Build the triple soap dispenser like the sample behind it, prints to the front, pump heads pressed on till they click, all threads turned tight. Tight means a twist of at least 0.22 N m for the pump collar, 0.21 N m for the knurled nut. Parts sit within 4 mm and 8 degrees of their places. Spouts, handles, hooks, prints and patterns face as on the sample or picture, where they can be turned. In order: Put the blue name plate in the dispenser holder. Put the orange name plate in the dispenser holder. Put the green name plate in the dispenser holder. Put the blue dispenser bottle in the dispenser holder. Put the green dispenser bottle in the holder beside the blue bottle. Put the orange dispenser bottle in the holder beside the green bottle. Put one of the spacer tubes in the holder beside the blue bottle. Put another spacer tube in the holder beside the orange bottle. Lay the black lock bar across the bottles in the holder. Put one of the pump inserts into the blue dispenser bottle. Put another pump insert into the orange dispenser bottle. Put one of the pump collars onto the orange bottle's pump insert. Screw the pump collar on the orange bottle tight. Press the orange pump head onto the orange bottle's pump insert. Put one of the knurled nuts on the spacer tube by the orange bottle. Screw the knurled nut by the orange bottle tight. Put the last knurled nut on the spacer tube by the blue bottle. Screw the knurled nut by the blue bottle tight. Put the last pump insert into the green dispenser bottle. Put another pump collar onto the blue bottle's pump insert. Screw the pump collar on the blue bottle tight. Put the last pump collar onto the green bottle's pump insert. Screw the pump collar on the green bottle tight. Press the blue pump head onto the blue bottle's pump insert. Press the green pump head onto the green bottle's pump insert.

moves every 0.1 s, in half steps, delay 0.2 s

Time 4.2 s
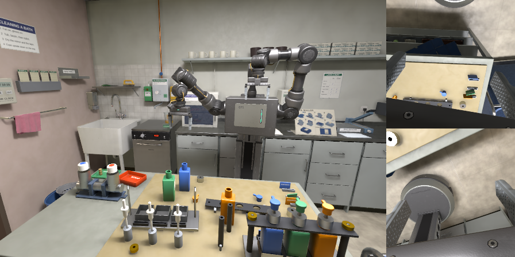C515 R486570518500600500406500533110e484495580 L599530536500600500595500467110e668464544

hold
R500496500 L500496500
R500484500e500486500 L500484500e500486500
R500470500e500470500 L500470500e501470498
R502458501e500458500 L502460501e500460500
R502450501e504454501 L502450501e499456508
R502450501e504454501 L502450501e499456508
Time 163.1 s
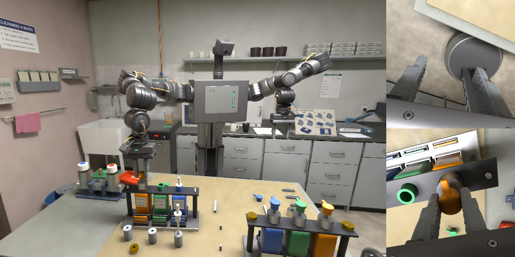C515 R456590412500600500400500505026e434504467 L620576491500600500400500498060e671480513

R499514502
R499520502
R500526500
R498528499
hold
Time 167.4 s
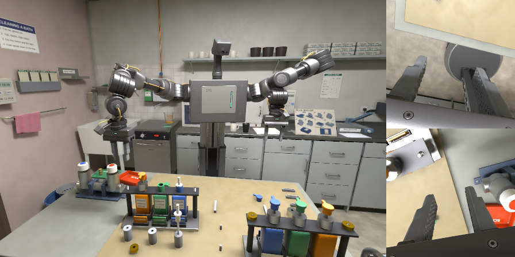C515 R426578432500600500403500524038e415496493 L602576478500600500401500517060e654480488

R497500503 L497498501 B500500430
B500500426
B500500423
B500500421
B500500418
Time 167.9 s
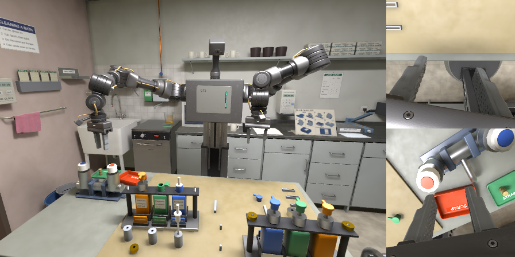C515 R392578467501600500413500549038e397496531 L574576466500600500409500542060e626480461

B500500418
B500500418
B500500417
B500500417
B500500419
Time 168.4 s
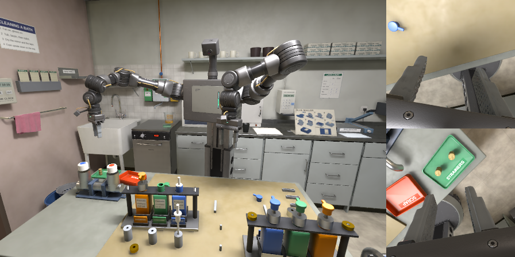C515 R365578519501600500432500573038e390496578 L538576461500600500427500568060e586480441

B500500422
B500500424
B500500428
B500500433
B500500438
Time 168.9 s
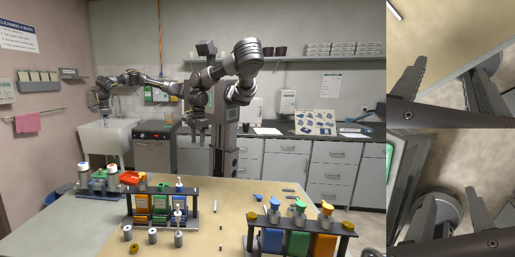C515 R356578574501600500457501590038e397496623 L504576468500600500450500587060e544480434

B500500443
R501498498 B500500449
R501498496 B500500455
L503500499 B500500461
R501500498 B500500468
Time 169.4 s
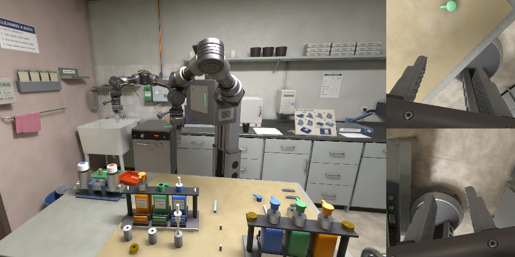C515 R360578615500600500478501597038e410496652 L481576479500600500471500596060e514480437

B500500475
R501500498 L501500498 B500500483
R499498496 L501500496 B500500490
hold
hold
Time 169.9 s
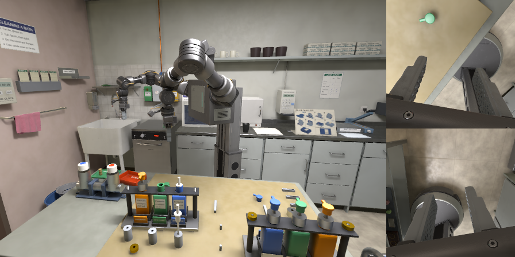C515 R365578633500600499487501599038e417496663 L472576486500600500480500598060e502480440

R503500499
L502500501
hold
hold
hold
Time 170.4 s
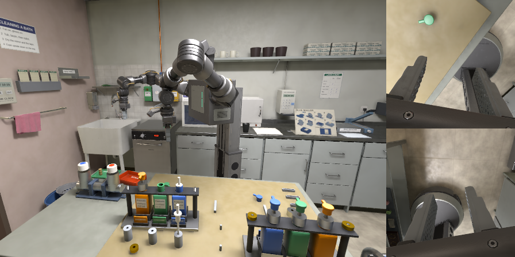C515 R365578633500600500488500599038e417496663 L472576486500600500481500598060e502480439

L497500465499500502488
L493500428499500504500
L493498392500500506500
L495498369499500508500e590524447
L498500360497500508500
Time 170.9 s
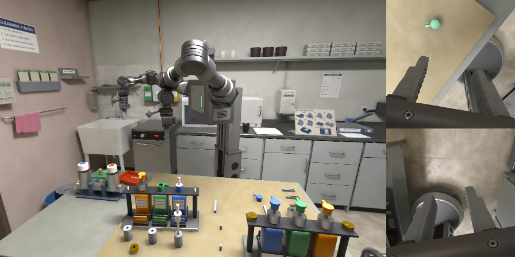C515 R365578633500600500488501599038e417496663 L470576476498600500481500598048e512483432

L502498359497502508500
L508498361497502508500
L512498360497500508500e577528474
L519498360497500509500e570522482
L525500360497500509500
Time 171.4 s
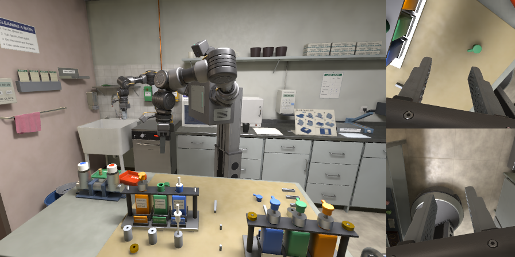C515 R365578633500600500488500599038e416496663 L471576441492600499481499598048e532490422

L533504363495500507500
L538508365495500507500
L541516368497500509500
L546526372497500509500
L551540378495500507500e516546491
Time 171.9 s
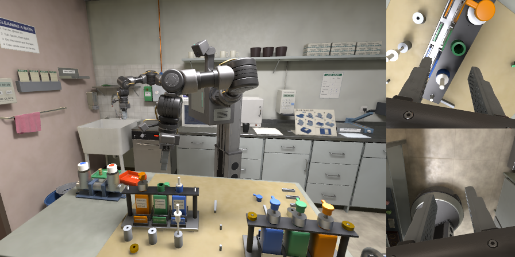C515 R365578633500600500488500599038e417496663 L480577401484599498482499598048e550500418

L551552384495502507500e510554491
L547566400e496552492
L545576414496500505500e489550494
L537588428498500506500e481550493
L532598443498500506500e474554495
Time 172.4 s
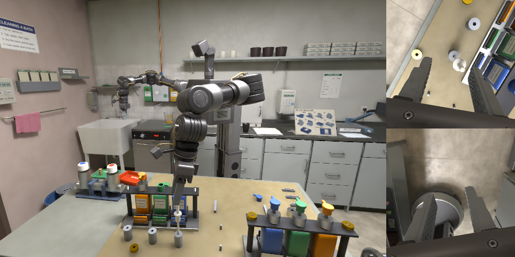C515 R365578633500600500488500599038e416496663 L493591370478597497483499598048e551513416

L523610459e468562502
L514618471
L506604483497500501500
L501578492
L500544500
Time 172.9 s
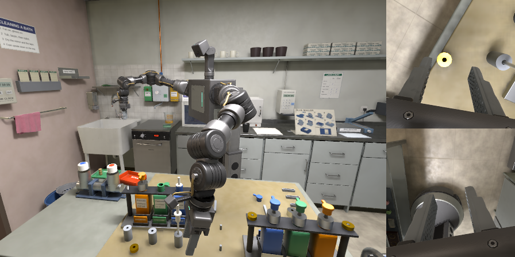C515 R365578633500600500488500599038e417496663 L501619358475597496483499598048e541530416

hold
hold
hold
hold
hold
